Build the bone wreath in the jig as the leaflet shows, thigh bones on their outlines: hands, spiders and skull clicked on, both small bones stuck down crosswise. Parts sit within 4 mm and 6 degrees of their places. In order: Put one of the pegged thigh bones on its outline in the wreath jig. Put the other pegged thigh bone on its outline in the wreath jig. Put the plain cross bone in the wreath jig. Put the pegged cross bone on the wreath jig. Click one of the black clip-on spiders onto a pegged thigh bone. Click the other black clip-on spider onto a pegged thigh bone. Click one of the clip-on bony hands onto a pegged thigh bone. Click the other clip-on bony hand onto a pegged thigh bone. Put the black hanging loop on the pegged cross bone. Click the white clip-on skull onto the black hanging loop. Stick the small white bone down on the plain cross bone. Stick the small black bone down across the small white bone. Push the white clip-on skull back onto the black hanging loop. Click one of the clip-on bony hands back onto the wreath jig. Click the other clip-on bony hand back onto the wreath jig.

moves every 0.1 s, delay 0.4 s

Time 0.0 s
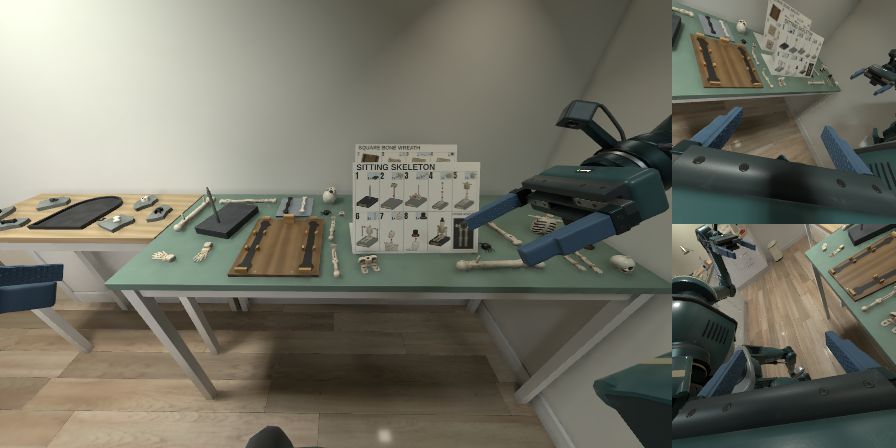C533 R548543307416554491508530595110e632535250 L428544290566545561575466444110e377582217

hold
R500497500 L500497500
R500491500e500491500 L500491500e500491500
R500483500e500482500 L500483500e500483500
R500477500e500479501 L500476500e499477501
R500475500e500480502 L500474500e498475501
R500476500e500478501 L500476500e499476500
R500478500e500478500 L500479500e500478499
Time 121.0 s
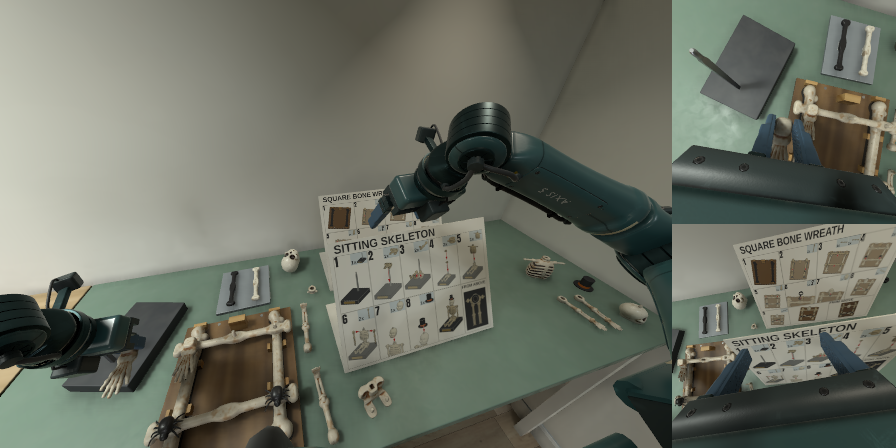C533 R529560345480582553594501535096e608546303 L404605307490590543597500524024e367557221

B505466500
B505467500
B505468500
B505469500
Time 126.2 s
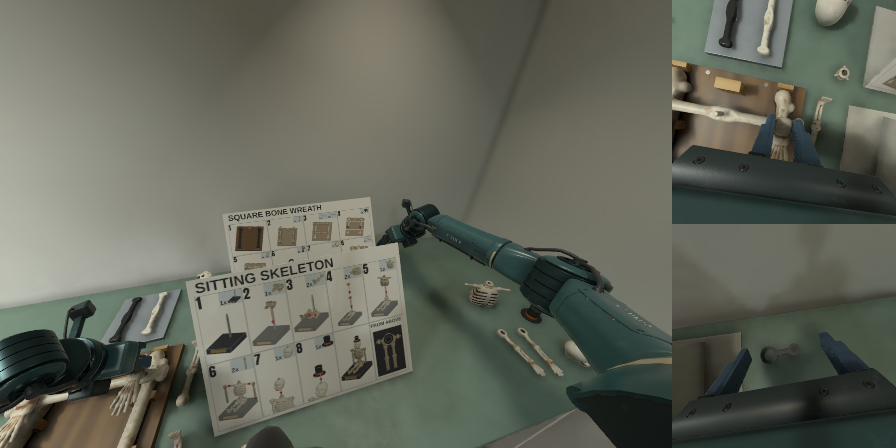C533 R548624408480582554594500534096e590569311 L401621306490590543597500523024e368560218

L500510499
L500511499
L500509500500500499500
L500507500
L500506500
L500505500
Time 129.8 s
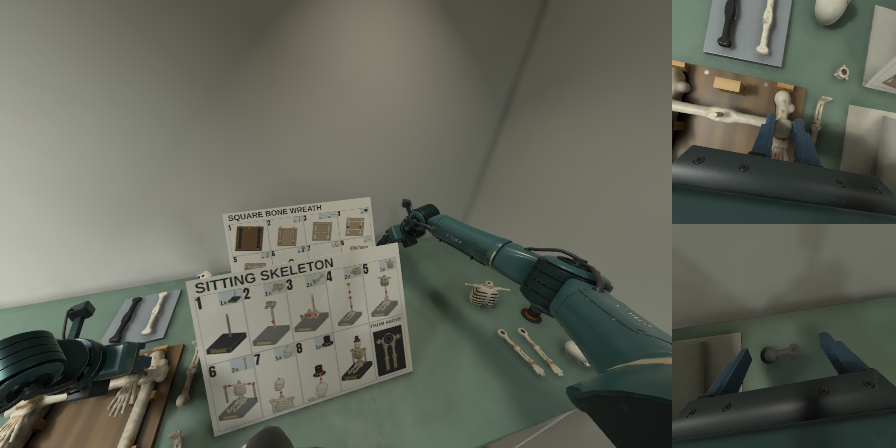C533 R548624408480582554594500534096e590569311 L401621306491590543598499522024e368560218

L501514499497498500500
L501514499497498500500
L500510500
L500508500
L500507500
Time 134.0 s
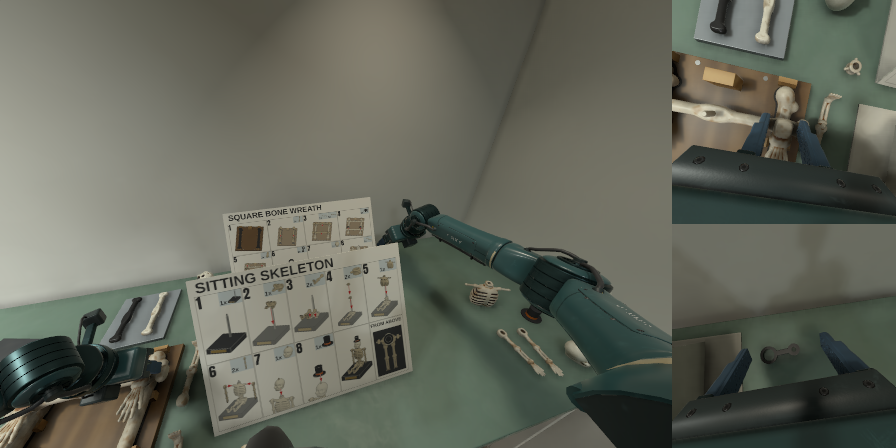C533 R548624408480582554594500534096e590569311 L401628306491591540597499524039e369562220

R499518500500500500460 L496499548502490501508
R500510500500500500460 L496505551502489501500
R500503500500500500460 L496506551503489502508e519514545
R501501500500500500460 L496505551503489502500
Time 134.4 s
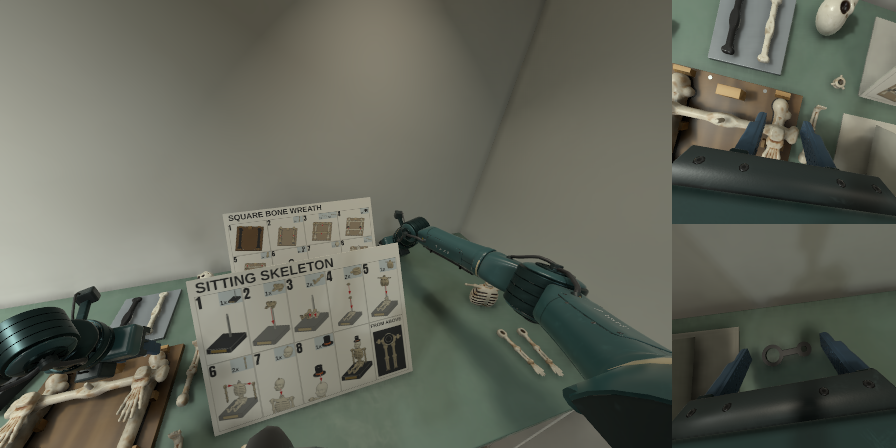C533 R543635408480582553593499536096e584574311 L400617311488591540596500528052e369562225

R501500500500500500490 L496505552503489502508
R501501500500500500490 L496505552503489502500
R500500500500500500490 L495505550503490502506
L496504545502491502500
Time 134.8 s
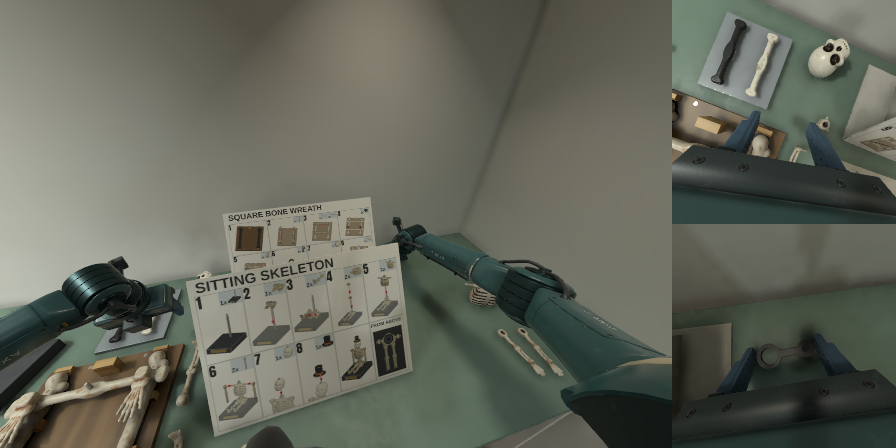C533 R543640408480582553593500536078e582576311 L399617332481590540590500543068e376570243

L496504538502492502500
L497503528502494502500
L498502517502496501500
L498501508
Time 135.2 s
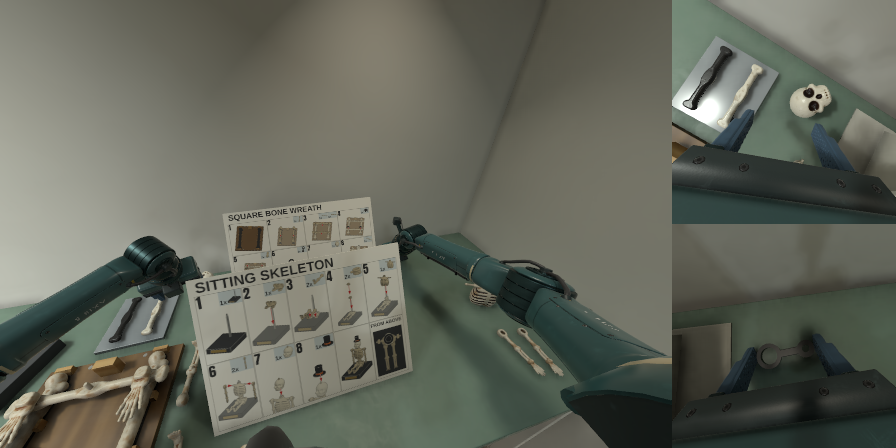C533 R543640408480582553593500536077e582576311 L397619354473588539582500557082e387572262

L499500504501499500503
hold
hold
hold
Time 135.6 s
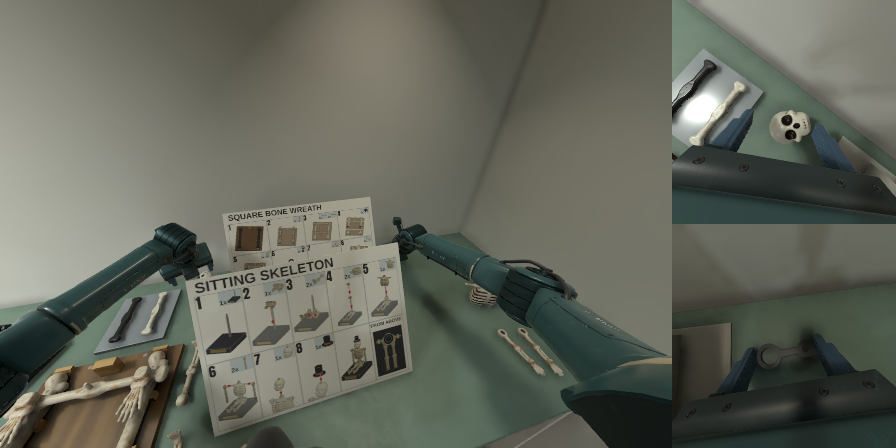C533 R543640408480582553593500536077e582576311 L396621367468587538577500564082e397571273

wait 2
R500488500 L503509502
R500474500 L507518504501501500500
R500464501e513482502 L506522503
R501462502 L503521502
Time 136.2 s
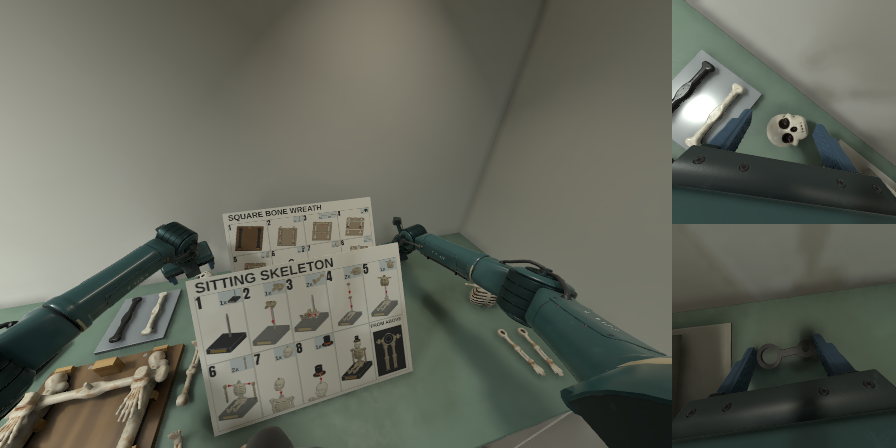C533 R543640408480582553593500536077e582576311 L396621368468587538576500565085e398571273

R503465505 L500521500
R505469508 L500520500
R506471511 L501517500
R506469510 L500512500500500500460
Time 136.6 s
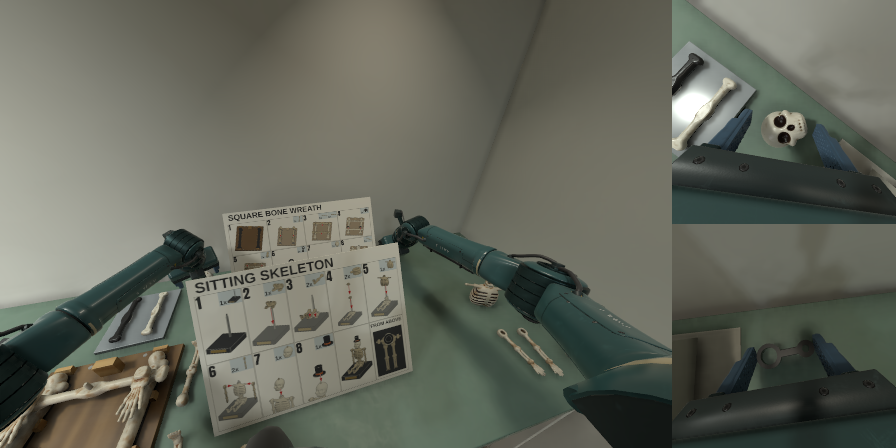C533 R543631408480582554593499536077e586572312 L398627369468586539577499564085e400573274

R501463502 L499506500500500500460
R496458494 L500502500500500500460
R494460491 L501500500500500500460
R494467492 L500500500500500500460
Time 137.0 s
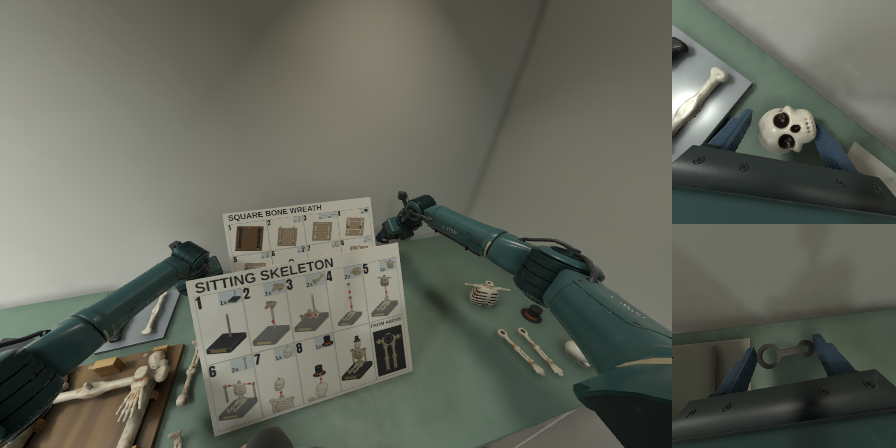C533 R545617411480582553593499536077e587565313 L398635369468586539577499564085e403576274

R496477494 L500500500500500500490
R497485496 L500500500500500500490
R498492498 L500500500500500500490
hold
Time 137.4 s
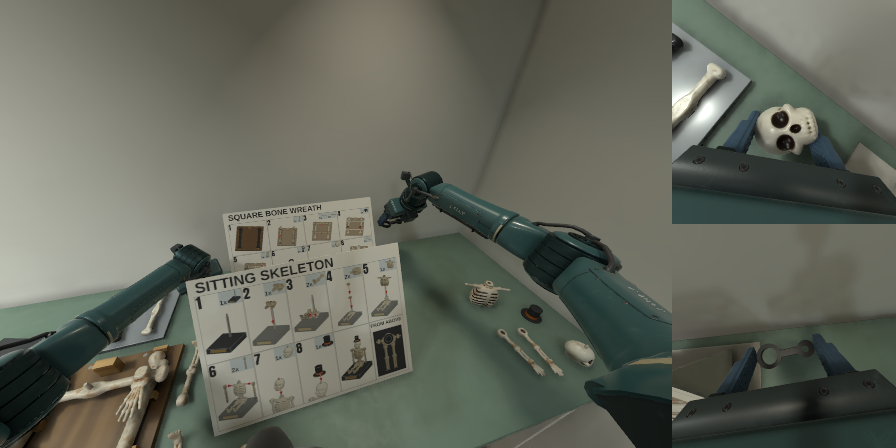C533 R544600410480582554593499536077e590559314 L398637369468586539576499564065e404577275

hold
hold
hold
R500488500 L500486500
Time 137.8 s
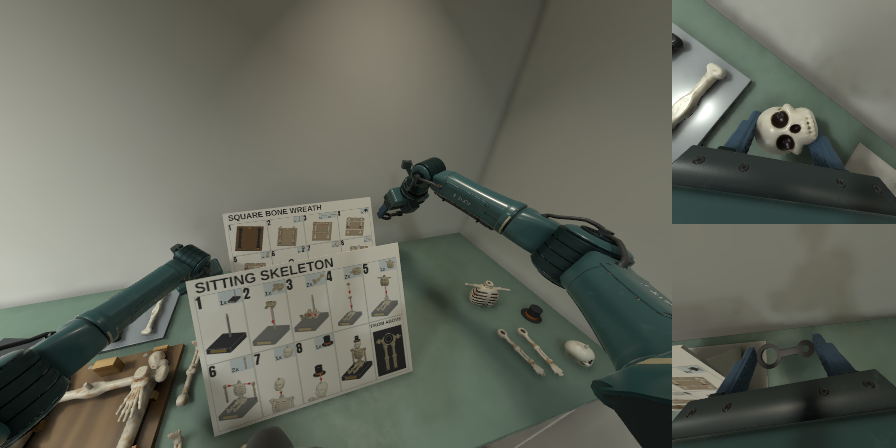C533 R543592408480582554593499536077e591556314 L398637369468586539576499564064e404577275

R500473500 L500472499
R500460500500500501500 L500464490500501500500
R500456500 L500467479500503500500
R500459500 L500474466500505500500
R499465499 L500483456499507500500
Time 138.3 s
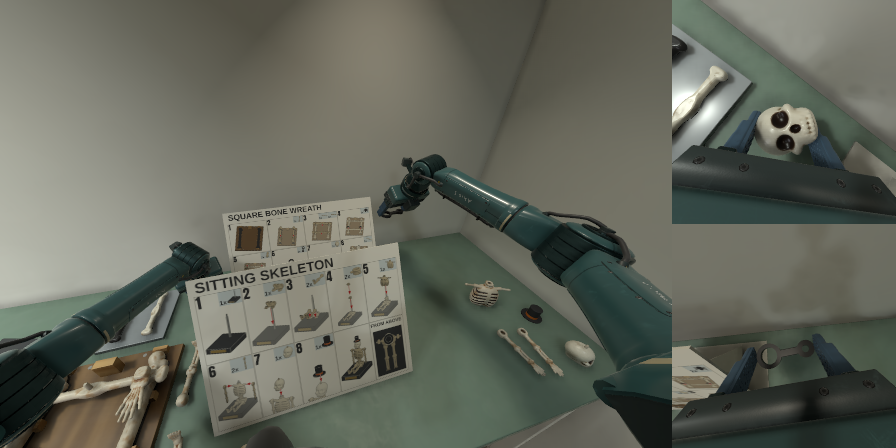C533 R543589408480582553593499536077e591556314 L398633369468586539577499564064e403576274

R499475500 L500488451499507499500
R500485500 L500489450499507499500
R500493500 L500489450499507500500
R500497500 L500489451499508500500
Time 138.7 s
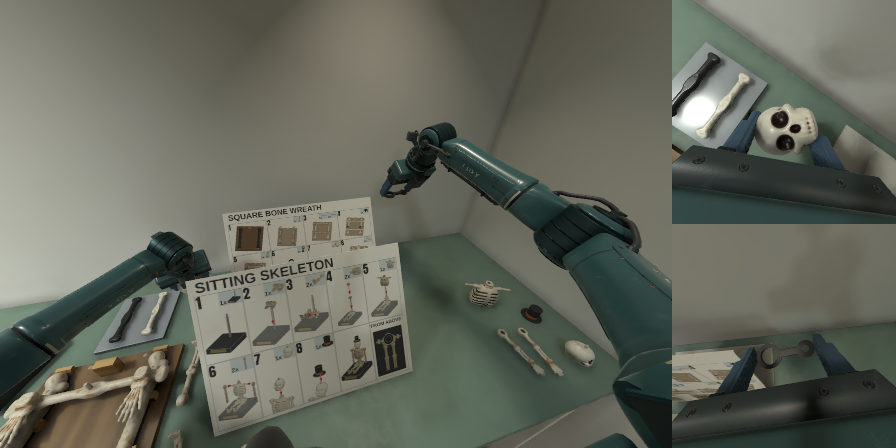C533 R543572408479582553593500536077e590549315 L398620358470586541580499560064e392573267

L500489451499508499500
L499489450499507499500
L500488450499507500500
R501500500 L500488451499507500500
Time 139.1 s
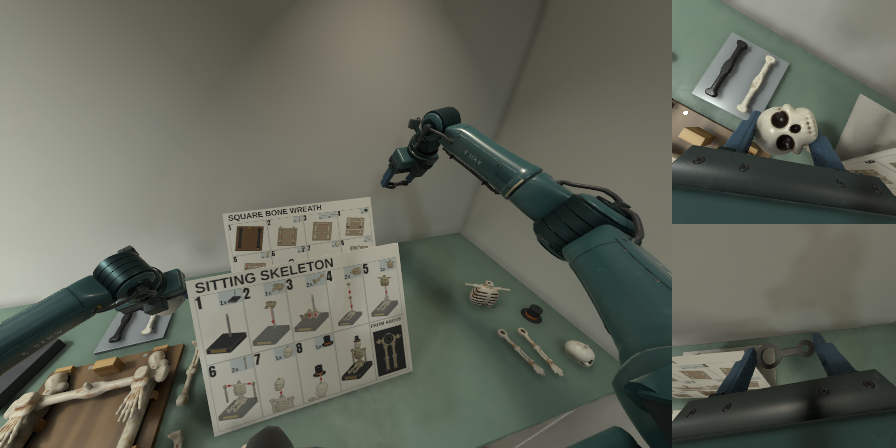C533 R543566408479582553593500536077e589545316 L398615337474586544586500551064e379571249

L500490456499507500500
L500492463500506499500
L500494473500504499500
L500495483499502500500
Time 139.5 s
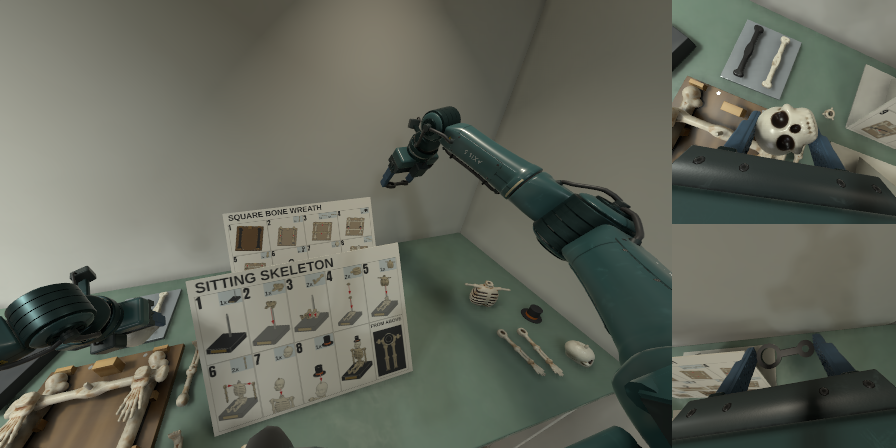C533 R543566408479582553593500536077e589545316 L398609316479586546591500541064e370564229

L500498492499501500500
hold
hold
hold
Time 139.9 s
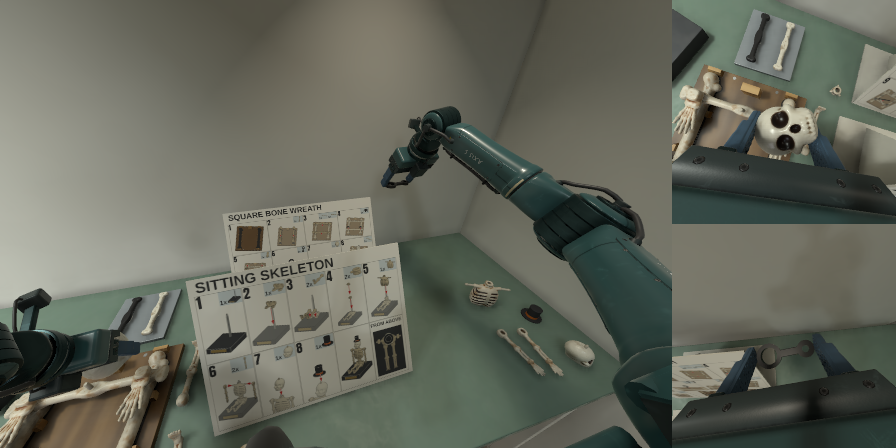C533 R543565408479582554593500536077e589545316 L398606302483586547594500534064e367553213

hold
B500502500
B499504500
B499506500
B499508500
B498510500
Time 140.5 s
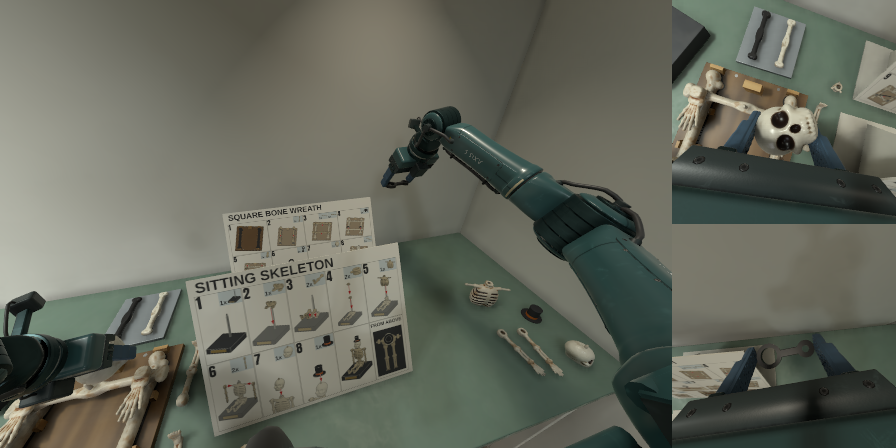C533 R543565408479582554593500536077e589545316 L398606300483587547594500533064e367552212

B498511500
B498513500
B497515500
B497517500
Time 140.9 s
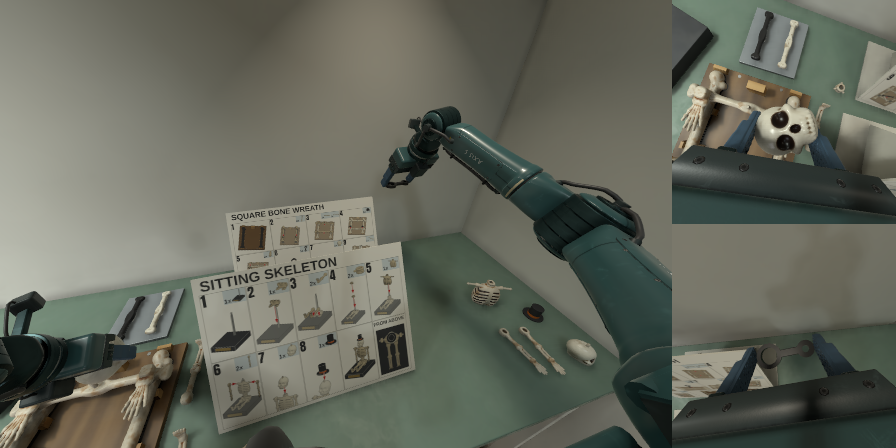C533 R543565408479582554593500536077e589545316 L398606300483587547594500533064e367552212

B497519501
B496521501
B496523500
B496524500
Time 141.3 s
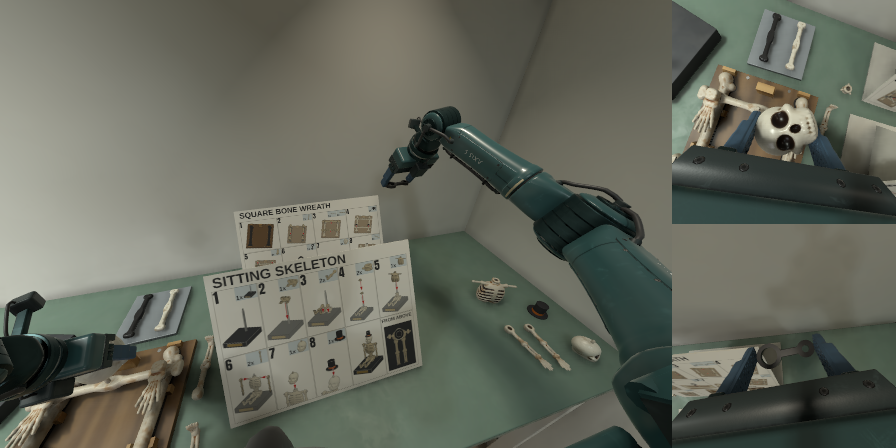C533 R543566408479582553593500536077e589545316 L398606300483587547594500533064e367552211

B496525500
B495527500
B495529500
B494530501
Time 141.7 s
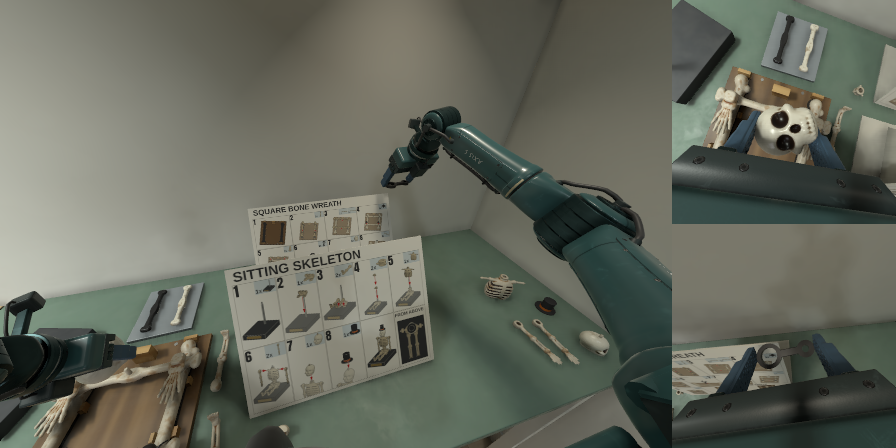C533 R543566408479582553593500536077e589545316 L398606300483587547594500533064e367552211

B494531501
B494533500
B495534500
B494535500
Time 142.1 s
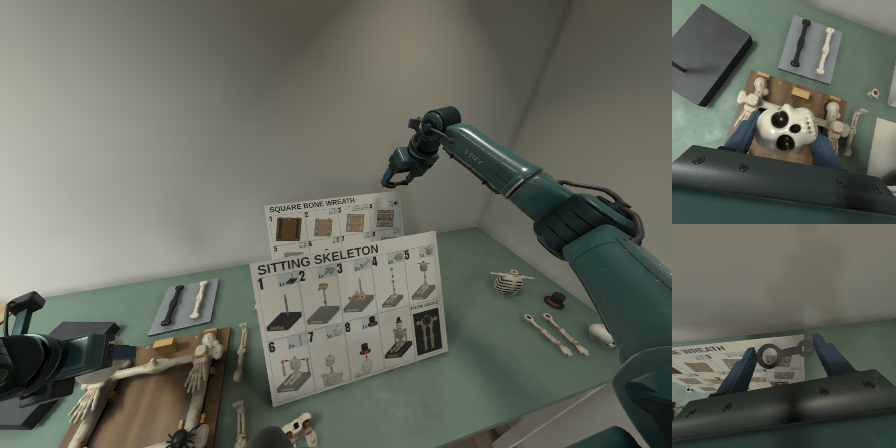C533 R543566408479582553593500536077e588545316 L398606300483587547594500533064e367552211

B494536500
B493537500
B493537501
B493538501
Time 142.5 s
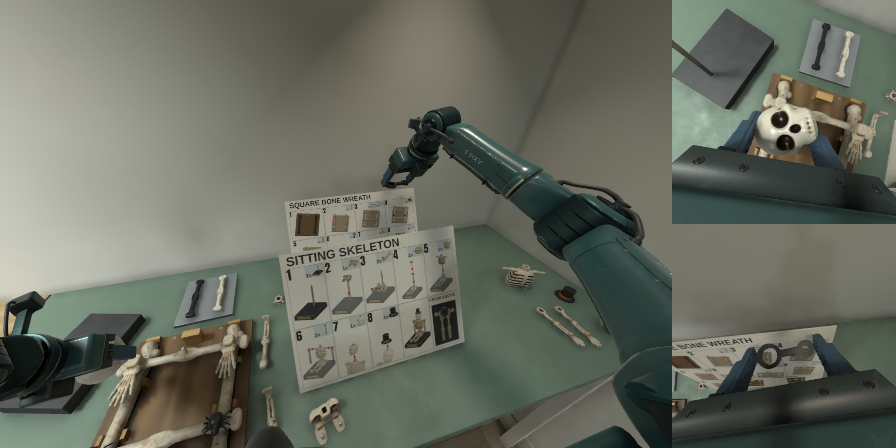C533 R543565408479582554593500536077e589545316 L398606300483587547594500533064e367552212

B494539501
B493540500
B493540500
B493541500
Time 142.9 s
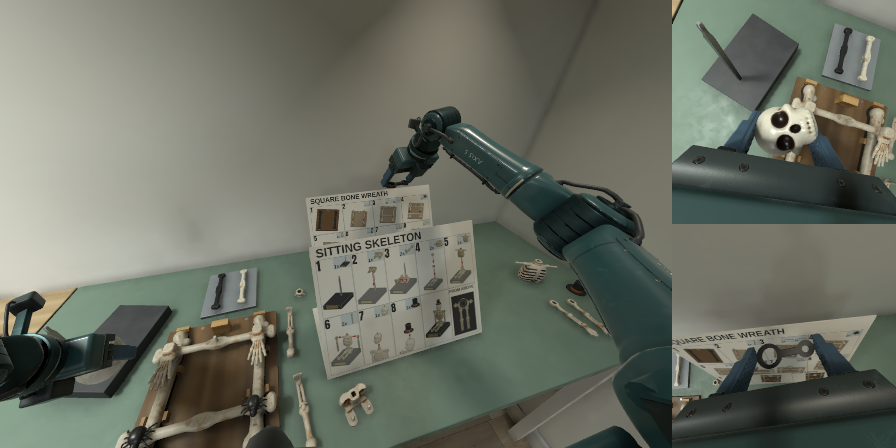C533 R543565408479582554593500536077e589545316 L398606300483587547594500533064e367552212

B493541501
B493541501
B493541500
B493541500
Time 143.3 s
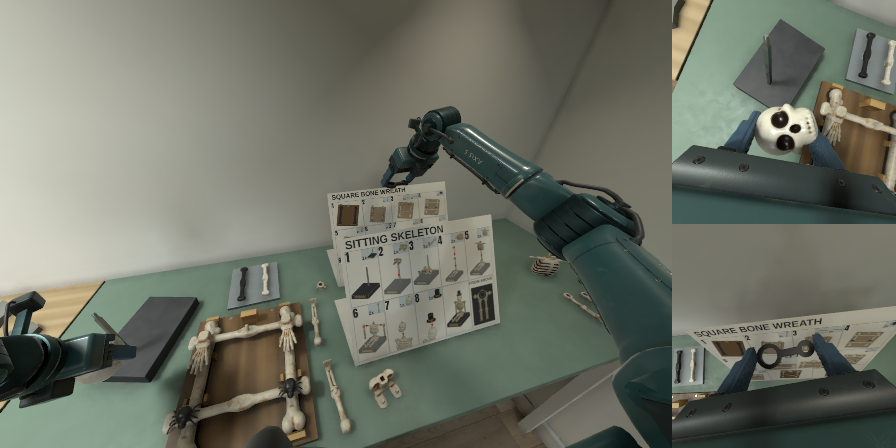C533 R543566408479582553593500536077e589545316 L398606300483587547594500533064e367552211

B492541500
B492541501
B493540501
B493540500
